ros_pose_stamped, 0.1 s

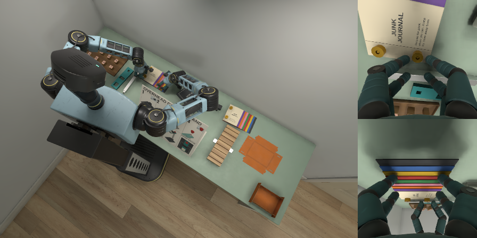R 454 -74 790, 13 56 -82, -98 21 0, 69, tips 18 -43 131, 19 43 130, -19 44 131, -19 -44 131. L 450 81 800, 0 8 -100, -100 7 1, 26, tips 19 22 131, 19 -21 131, -19 -21 131, -19 21 131. Base. Camera -109 -419 2009, 27 12 -95, 35 -94 -2
right_pose: {position: {x: 0.4537, y: -0.0736, z: 0.7903}, orientation: {x: -0.598, y: 0.742, z: 0.189, w: 0.237}}
right_gripper: {position: 0.0694}
right_thumb: {thumb_x: 0.0182, thumb_y: -0.0426, thumb_z: 0.1314}
right_index: {index_x: 0.0186, index_y: 0.0430, index_z: 0.1305}
right_middle: {middle_x: -0.0186, middle_y: 0.0445, middle_z: 0.1315}
right_ring: {ring_x: -0.0186, ring_y: -0.0445, ring_z: 0.1312}
left_pose: {position: {x: 0.4503, y: 0.0815, z: 0.8004}, orientation: {x: -0.681, y: 0.731, z: 0.031, w: 0.028}}
left_gripper: {position: 0.0264}
left_thumb: {thumb_x: 0.0188, thumb_y: 0.0217, thumb_z: 0.1310}
left_index: {index_x: 0.0186, index_y: -0.0210, index_z: 0.1311}
left_middle: {middle_x: -0.0186, middle_y: -0.0208, middle_z: 0.1312}
left_ring: {ring_x: -0.0186, ring_y: 0.0209, ring_z: 0.1311}
base: {forward: 0.0000, left: 0.0000, turn_left: 0.000}

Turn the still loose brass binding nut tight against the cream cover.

right_pose: {position: {x: 0.4530, y: -0.0737, z: 0.7839}, orientation: {x: -0.598, y: 0.742, z: 0.191, w: 0.236}}
right_gripper: {position: 0.0731}
right_thumb: {thumb_x: 0.0190, thumb_y: -0.0447, thumb_z: 0.1316}
right_index: {index_x: 0.0186, index_y: 0.0450, index_z: 0.1309}
right_middle: {middle_x: -0.0186, middle_y: 0.0449, middle_z: 0.1315}
right_ring: {ring_x: -0.0186, ring_y: -0.0448, ring_z: 0.1312}
left_pose: {position: {x: 0.4399, y: 0.0778, z: 0.7999}, orientation: {x: -0.878, y: 0.477, z: 0.040, w: 0.021}}
left_gripper: {position: 0.0266}
left_thumb: {thumb_x: 0.0188, thumb_y: 0.0214, thumb_z: 0.1309}
left_index: {index_x: 0.0186, index_y: -0.0208, index_z: 0.1312}
left_middle: {middle_x: -0.0186, middle_y: -0.0212, middle_z: 0.1312}
left_ring: {ring_x: -0.0186, ring_y: 0.0214, ring_z: 0.1313}
base: {forward: 0.0000, left: 0.0001, turn_left: 0.000}
